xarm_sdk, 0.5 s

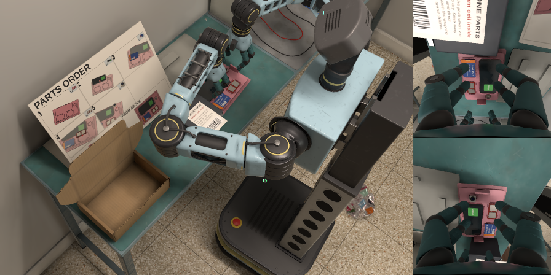R 391 -119 97, 2 5 -100, -100 -9 -2, 44, tips 19 -30 131, 19 30 131, -19 30 131, -19 -30 131. L 394 25 99, 1 -5 -100, 100 0 1, 44, tips 19 30 131, 19 -30 131, -19 -30 131, -19 30 131. Base. Camera -27 799 1247, 24 -45 -86, -83 -56 6
right.set_servo_cartesian([391.5, -119.3, 97.1, -178.6, 2.7, -84.7])
right.set_gripper_position(333)
right.move_thumb(18.6, -30.1, 130.9)
right.move_index(18.6, 29.8, 130.7)
right.move_middle(-18.6, 29.8, 131.1)
right.move_ring(-18.6, -29.8, 130.8)
left.set_servo_cartesian([393.5, 25.1, 99.2, 179.2, 3.1, 90.1])
left.set_gripper_position(333)
left.move_thumb(18.6, 30.2, 130.7)
left.move_index(18.6, -29.8, 131.2)
left.move_middle(-18.6, -29.9, 130.8)
left.move_ring(-18.6, 29.8, 130.8)
base.move(0.0, 0.0, 0.0)

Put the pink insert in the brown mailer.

right.set_servo_cartesian([390.7, -124.2, 64.8, -178.4, 2.5, -83.9])
right.set_gripper_position(335)
right.move_thumb(18.6, -30.2, 130.9)
right.move_index(18.6, 30.1, 130.6)
right.move_middle(-18.6, 30.2, 131.1)
right.move_ring(-18.6, -30.5, 130.8)
left.set_servo_cartesian([393.3, 21.6, 68.2, 178.8, 3.5, 90.1])
left.set_gripper_position(334)
left.move_thumb(18.6, 30.3, 130.7)
left.move_index(18.6, -30.0, 131.2)
left.move_middle(-18.6, -30.1, 130.8)
left.move_ring(-18.6, 30.0, 130.7)
